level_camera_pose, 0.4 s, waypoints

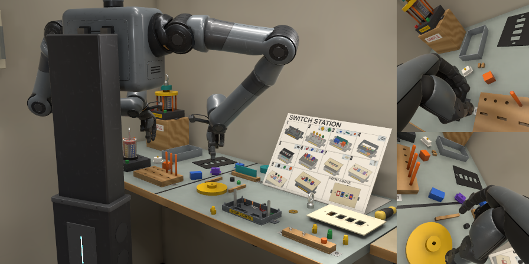R 51 439 1617, 0 100 0, 5 0 100, 46, tips 16 4 123, 27 88 125, 6 44 75, -13 40 66. L -201 419 1794, 1 100 1, -13 1 -99, 18, tips 16 -30 124, 25 -64 125, 6 -64 124, -13 -40 67. Base. Camera 581, 0 21 98, 100 1 0
R513610654500600500505500600046t500500500i500500500m500500500r500500500 L450605699501600501487501401018t500500500i500500500m500500500r500500500 B500500500

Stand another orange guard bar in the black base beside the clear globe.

Ri499500500 L467607692501600499472500404018r500500499
